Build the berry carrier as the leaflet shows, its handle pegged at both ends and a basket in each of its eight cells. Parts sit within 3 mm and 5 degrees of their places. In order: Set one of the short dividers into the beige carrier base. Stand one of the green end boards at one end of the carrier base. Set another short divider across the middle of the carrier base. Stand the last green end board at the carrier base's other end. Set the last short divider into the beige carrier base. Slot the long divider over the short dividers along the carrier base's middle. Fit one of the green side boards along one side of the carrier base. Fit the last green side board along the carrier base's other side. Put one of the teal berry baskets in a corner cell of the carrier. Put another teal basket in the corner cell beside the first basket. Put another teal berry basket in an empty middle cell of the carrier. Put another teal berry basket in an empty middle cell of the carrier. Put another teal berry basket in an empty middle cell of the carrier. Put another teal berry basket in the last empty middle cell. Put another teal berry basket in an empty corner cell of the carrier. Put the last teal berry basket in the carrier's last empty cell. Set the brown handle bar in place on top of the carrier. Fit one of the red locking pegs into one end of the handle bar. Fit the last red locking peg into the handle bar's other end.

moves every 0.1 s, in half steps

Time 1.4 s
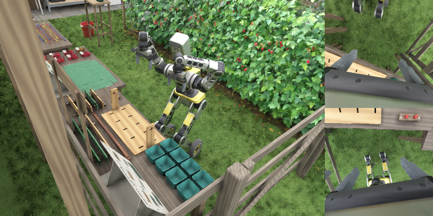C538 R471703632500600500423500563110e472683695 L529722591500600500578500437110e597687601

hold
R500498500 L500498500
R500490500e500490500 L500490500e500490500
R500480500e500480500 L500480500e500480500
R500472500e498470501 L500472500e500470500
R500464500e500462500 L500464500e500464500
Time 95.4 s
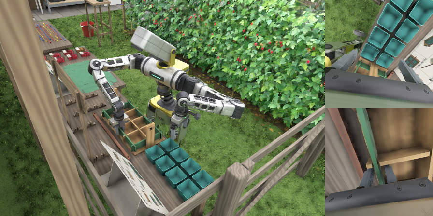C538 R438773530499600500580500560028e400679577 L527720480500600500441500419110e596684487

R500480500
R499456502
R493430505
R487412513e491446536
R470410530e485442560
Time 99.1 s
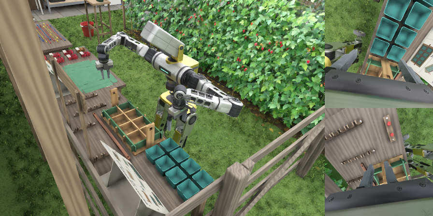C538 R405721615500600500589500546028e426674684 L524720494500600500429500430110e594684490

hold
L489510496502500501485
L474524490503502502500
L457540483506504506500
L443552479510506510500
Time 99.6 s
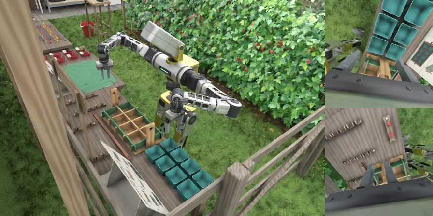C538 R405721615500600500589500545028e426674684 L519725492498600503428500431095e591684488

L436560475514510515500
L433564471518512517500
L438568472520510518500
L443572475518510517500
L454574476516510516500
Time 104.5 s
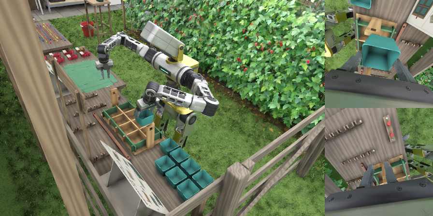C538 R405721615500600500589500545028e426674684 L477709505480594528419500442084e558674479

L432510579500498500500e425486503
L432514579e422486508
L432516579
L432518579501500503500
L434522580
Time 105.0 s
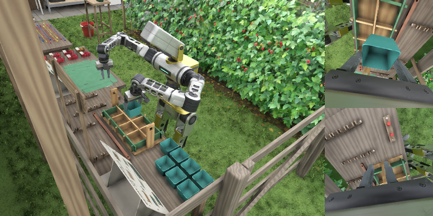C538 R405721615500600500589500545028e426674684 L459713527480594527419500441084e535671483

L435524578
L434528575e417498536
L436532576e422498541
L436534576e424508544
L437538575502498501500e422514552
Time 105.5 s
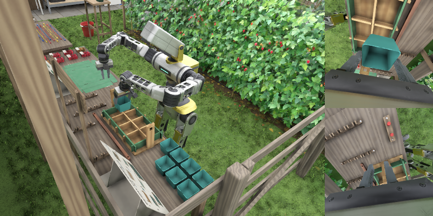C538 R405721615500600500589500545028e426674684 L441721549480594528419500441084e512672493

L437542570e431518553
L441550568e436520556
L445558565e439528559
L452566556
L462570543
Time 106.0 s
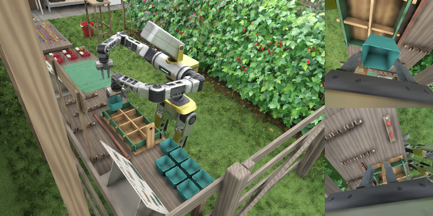C538 R405721615500600500589500545028e426674684 L425736568480594528420500440084e494679509

L477560524
L490542510
L497522501
hold
hold
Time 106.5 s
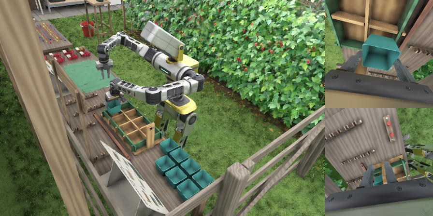C538 R405721615500600500589500545028e426674684 L422746571479594528420500440084e491685513

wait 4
L498498499
hold
L500500500
hold
L500502500
L501514503498500499500
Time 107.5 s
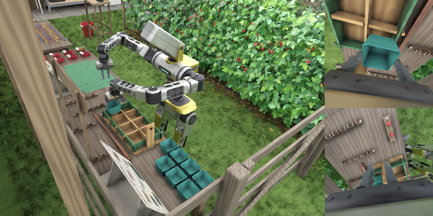C538 R405721615500600500589500545028e426674684 L422746571479594528420500440084e491685513

L503526506
L504540505
L502550501e497520505
L498548499
L500540500
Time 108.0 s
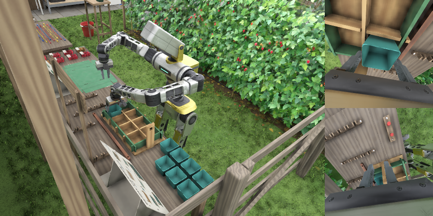C538 R405721615500600500589500545028e426673684 L422757572480594527420500441084e490690515

L500532500
L500522500
L500510500
hold
hold
hold
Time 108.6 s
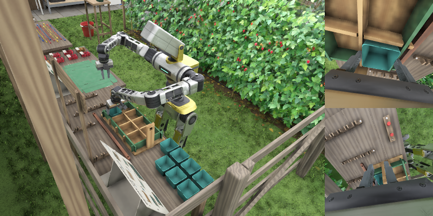C538 R405721615500600500589500545028e426673684 L422762572479594527420500440084e490693515

L500502500500500500505
hold
hold
hold
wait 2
L500478500
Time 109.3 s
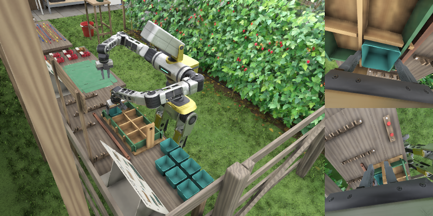C538 R405721615500600500589500545028e426673684 L422762572480594527420500441089e490693515

L505456496
L522438482
Re500502500 L542426466500500500506e533450450
L559426453e550448436
L569434447e560454435
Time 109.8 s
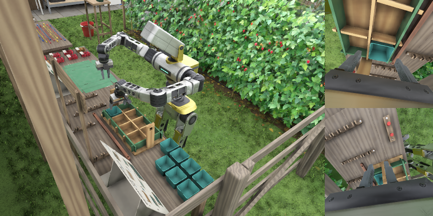C538 R405721615500600500589500545028e426674684 L433743563479594527420499440089e497683505

L574444443
L577450440
L581454438501502498500
L582458436e589476449
L582462436
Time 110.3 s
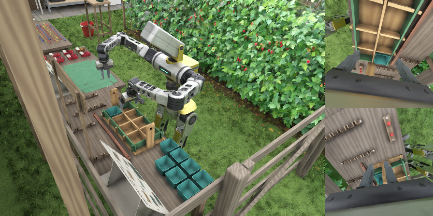C538 R405721615500600500589500545028e426674684 L454730546479594528419499441095e520674488

L583466435
L584472433
L587476432
L587480432
L587486432e617510493
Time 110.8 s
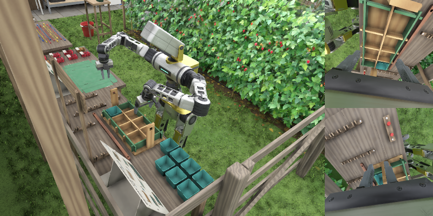C538 R405721615500600500589500545028e426674684 L475723530479594528419500441095e550675479

L587494432e618512503
L588502430500502500500e617520513
L588510430
L587522432
L582538436
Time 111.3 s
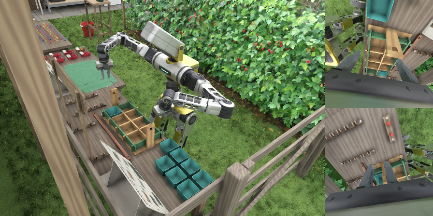C538 R405721615500600500589500545028e426674684 L501725509479594528419499441095e582681484

L575552441
L564570449
L554584457
L538592469
L523594481498502499500
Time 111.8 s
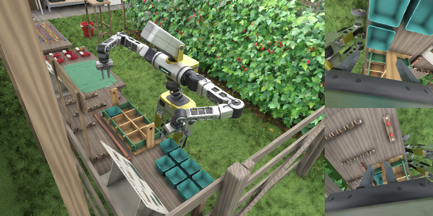C538 R405721615500600500589500545028e426674684 L516747497479594528419500442095e598687493

L510574490
L504550498
L502524501
L500506500
hold
hold
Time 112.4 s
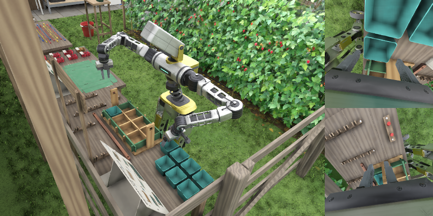C538 R405721615500600500589500545028e426674684 L517757497480594528418500442095e597688492

L501516503501498498500
L502534505
L502538505500498500500
L501530503
L500516500
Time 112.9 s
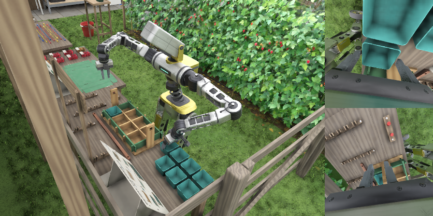C538 R405721615500600500589500545028e426674684 L517764498480594528419500441095e596688491

hold
hold
L500500500500500500497
hold
L500500500500500500497
hold
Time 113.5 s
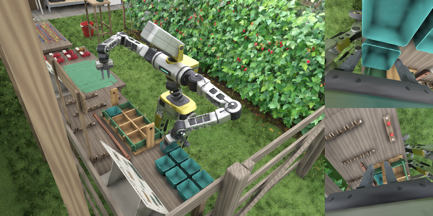C538 R405721615500600500589500545028e426674684 L517765498480594528419500441090e596688491

L500500500500500500497
hold
L500500500500500500497
hold
hold
hold
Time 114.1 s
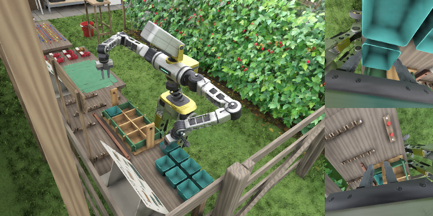C538 R405721615500600500589500545028e426674684 L517765498480594528419500441085e596688491

L502482501500500500497
L502460504500500500496
L504434509500500500508
L507414516
L503404523
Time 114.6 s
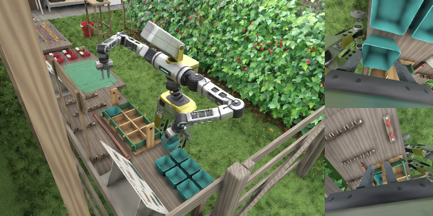C538 R405721615500600500589500545028e426674684 L518751499480594527419500441084e600687494

L496402532
L488404541
L480408551
L468418560
L460430567
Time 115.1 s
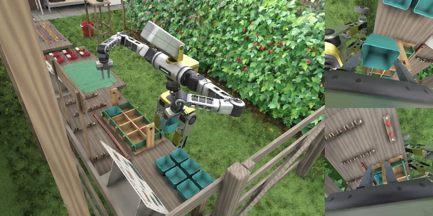C538 R405721615500600500589500545028e426674684 L514725511480594527419500441084e596685491

Re500502500 L450444573e427468459
L442456578e415456459
L438468580
L435480583
L431490581
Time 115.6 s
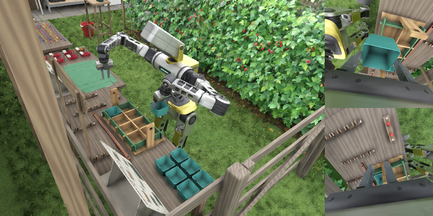C538 R405721615500600500589500545028e426674684 L499714533480594527419500441084e570674481

L430500580e378460493
L429508581e375464505
L428514579e376472517
L425522575e380482526
L426528573e386488534
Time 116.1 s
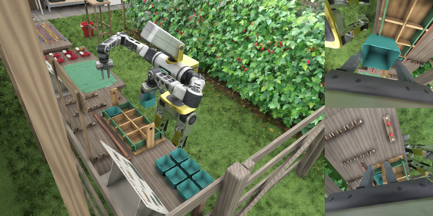C538 R405721615500600500589500545028e426674684 L479717555480594527419500441084e536665484

L426532573
L426536570
L425540568502498501500
L427546564
L429552561e424520556
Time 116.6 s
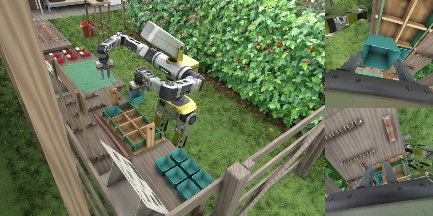C538 R405721615500600500589500545028e426674684 L460727575481594527419501441084e508667498

L429556556501500503500
L432562547
L439566534
L457554519
L474540506
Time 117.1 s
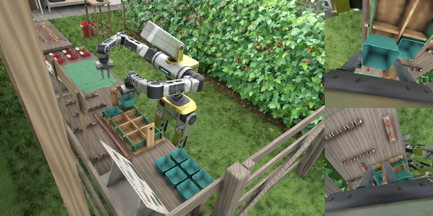C538 R405721615500600500589500545028e426674684 L444743587480594528419500441084e493676512

L488522498
L497508498
hold
hold
L498514499
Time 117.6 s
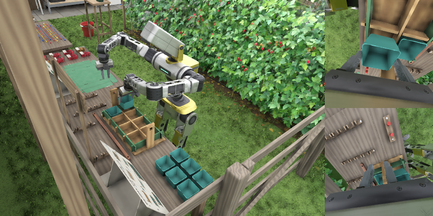C538 R405721615500600500589500545028e426674684 L442746586479594528419500441084e492678512

L497530501498498499500
L499542502
L500548500e493522508
L500546500e494520506
Re500498500 L500540500e500518504
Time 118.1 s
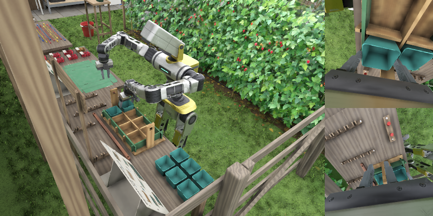C538 R405721615500600500589500545028e426673684 L442758587480594527420500440084e491684514

L500530500
L500520500
L498510499
L501504498
hold
hold
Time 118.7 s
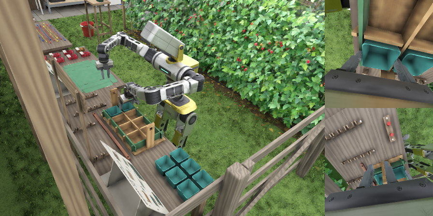C538 R405721615500600500589500545028e426674684 L442762587480594527420500440084e490686514

L500502500500500500510
L500502500500500500505
hold
hold
L500498500
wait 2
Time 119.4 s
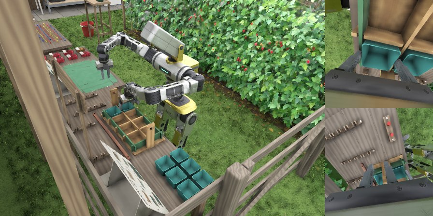C538 R405721615500600500589500545028e426674684 L442762587480594527420500440089e490686514

hold
L500482500
L502460497
L510438483
L520426465500500500506
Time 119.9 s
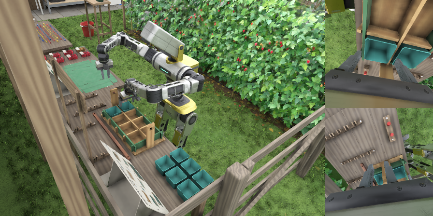C538 R405721615500600500589500545028e426674684 L444751584479594527420500440089e492682512

L530428443498500499500e545450450
L538438429e555458444
L544448422498502496500e563468442
L547456417e573474440
L547462414498500496500
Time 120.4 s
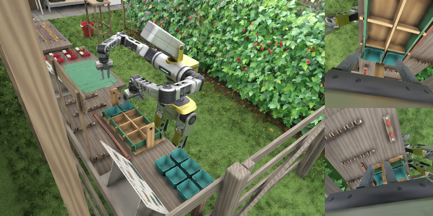C538 R405721615500600500589500545028e426674684 L454737566481595526420500441095e508671496

L548468412
L549472410497500498500
L549474410497502498500e589492461
L550478411498502496500
L551484410496500495500
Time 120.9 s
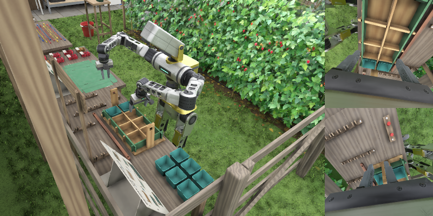C538 R405721615500600500589500545028e426674684 L468728538483596523419500441095e533670483

L551486407
L551488407497500498500
L551492407496502495500e583508492
L550496409e577508498
L550500409495500497500e575510501
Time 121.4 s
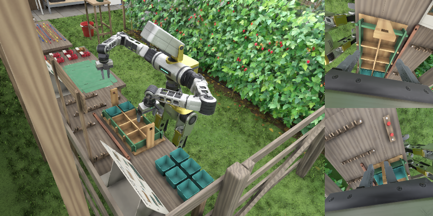C538 R405721615500600500589500545028e426674684 L482726512485597521419500442095e557673480

L551502407495500497500
L551506407
L550512409497500498500
L550518409495500497500
L549524410
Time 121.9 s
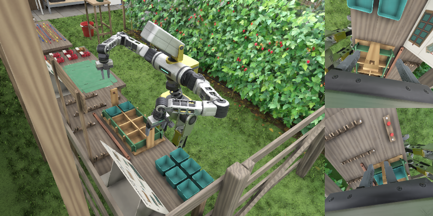C538 R405721615500600500589500545028e426674684 L496729487487598517419500442095e574678481

L548534412498500496500
L547542417495500497500
L543556423
L537568431497500498500e511512504
L528578447e500508500
